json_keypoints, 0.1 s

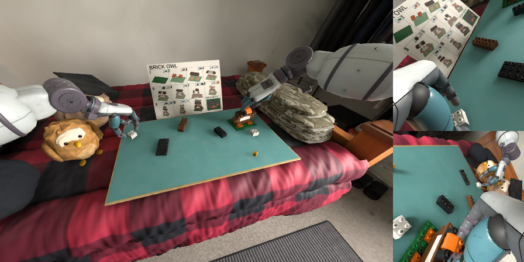R 770 -349 127, 39 11 -91, -24 97 1, 15, tips 22 33 153, 23 81 155, 9 55 79. L 748 219 75, 0 0 -100, -76 65 0, 27, tips 21 -25 153, 22 -91 155, 8 -54 93. Camera 262 -13 480, 73 -12 -68, -16 -99 0
{"right": {"points": [723.0, -362.2, 236.4, 774.5, -365.8, 126.7, 766.1, -332.2, 127.1], "thumb": [22.0, 32.9, 153.1], "index": [23.0, 80.5, 154.7], "middle": [9.0, 55.4, 79.2]}, "left": {"points": [747.9, 219.2, 195.2, 730.5, 234.3, 75.1, 765.8, 203.8, 75.2], "thumb": [21.4, -25.3, 152.9], "index": [22.0, -90.6, 154.7], "middle": [8.4, -54.1, 93.0]}}

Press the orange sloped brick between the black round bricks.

{"right": {"points": [724.2, -361.5, 230.8, 773.7, -358.1, 121.1, 768.9, -338.5, 121.4], "thumb": [23.9, 44.3, 151.1], "index": [24.6, 70.7, 152.8], "middle": [9.0, 55.4, 79.8]}, "left": {"points": [748.3, 219.3, 194.7, 730.8, 234.4, 74.6, 766.3, 203.8, 74.7], "thumb": [21.6, -25.0, 152.9], "index": [21.9, -90.8, 154.7], "middle": [8.4, -54.0, 93.1]}}
